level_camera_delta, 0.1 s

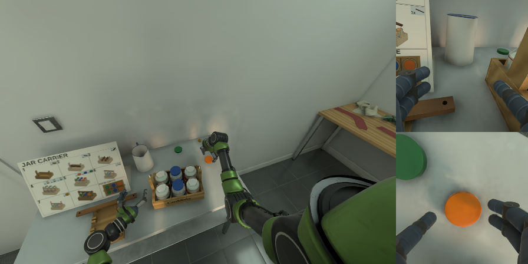R 75 769 634, 5 100 7, 77 0 -64, 70, tips 0 -44 145, 12 43 146, -12 44 147. L -326 727 359, -8 21 98, 100 0 8, 86, tips 0 52 146, 12 -51 147, -12 -51 147. Base. Head -20 41. Camera 808, 0 66 76, 100 0 0

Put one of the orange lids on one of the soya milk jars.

R500518499501501500495t500502500i500499500m500498500 L500500500500500500501t500500500i500500500m500500500 B500500500
